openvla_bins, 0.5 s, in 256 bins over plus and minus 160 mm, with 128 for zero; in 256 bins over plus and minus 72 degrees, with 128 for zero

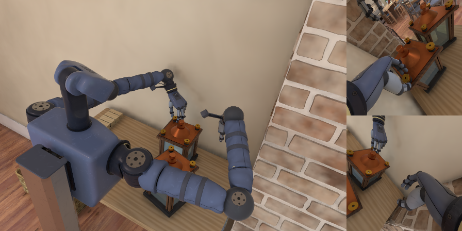R 206 82 1222, -6 76 65, 19 -63 75, 37, tips 15 21 125, 23 72 125, 6 73 125, -10 40 66, -21 39 59. L 13 11 1506, -4 82 58, -64 -47 62, 33, tips 15 -22 124, 24 -70 126, 6 -71 126, -10 -40 63, -22 -40 56. Base. Camera 1994, 7 -79 -61

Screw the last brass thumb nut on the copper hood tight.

128 128 128 128 128 128 97 128 128 128 128 128 128 128 128 128 128 128 128 128 128 128 127 128 127 133 74 87 88 128 128 128 128 128 128 128 128 128 128 128 130 128 128 130 128 128 128
